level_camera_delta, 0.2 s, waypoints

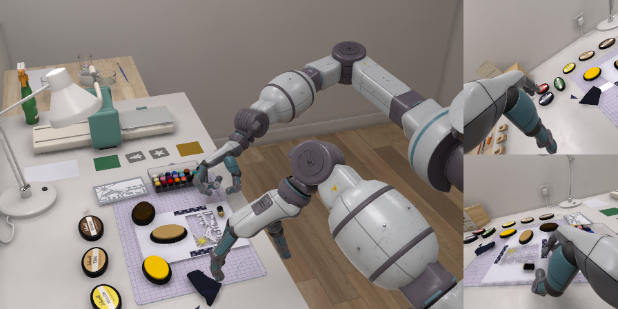R -37 964 1305, 7 71 -70, -99 -1 -11, 21, tips 24 29 133, 25 87 135, 8 54 93. L 40 774 832, 0 100 0, 95 0 31, 119, tips 22 14 152, 30 -130 154, 6 -130 154. Camera 1000, 0 53 85, 100 0 0

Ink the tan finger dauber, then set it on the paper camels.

R500510482500500500500t500499500i500499500m500500500 L500500500
